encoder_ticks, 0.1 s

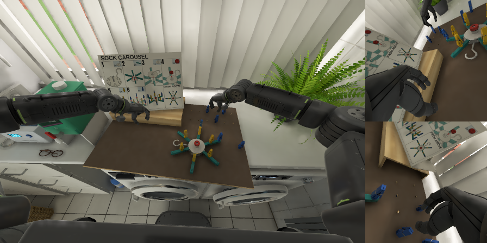R joints 84 42 -95 85 75 -44 7, 628 -158 120, 8 -9 -99, 77 64 0, 25, tips 13 20 105, 19 58 105, 5 58 105, -8 34 56, -18 33 50. L joints 103 60 -121 106 93 -33 -2, 524 220 124, 0 0 -100, -71 70 0, 36, tips 12 -15 104, 20 -63 105, 6 -64 105, -8 -34 55, -18 -33 50. Torso joints 805. Base. Head 2 49. Camera 132 3 582, 65 3 -76, 4 -100 0
3007,2520,963,3015,2900,1548,2133,25,13,20,105,19,58,105,5,58,105,-8,34,56,-18,33,50,3224,2733,675,3250,3107,1673,2020,36,12,-15,104,20,-63,105,6,-64,105,-8,-34,55,-18,-33,50,805,0,0,2048,2073,2608

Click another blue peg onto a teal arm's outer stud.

3016,2467,941,2920,2679,1449,2468,25,13,20,105,19,58,105,5,58,105,-8,34,56,-17,33,49,3225,2733,675,3250,3107,1672,2020,35,13,-15,104,20,-63,105,6,-63,105,-8,-34,55,-17,-33,49,805,0,0,2048,2073,2608
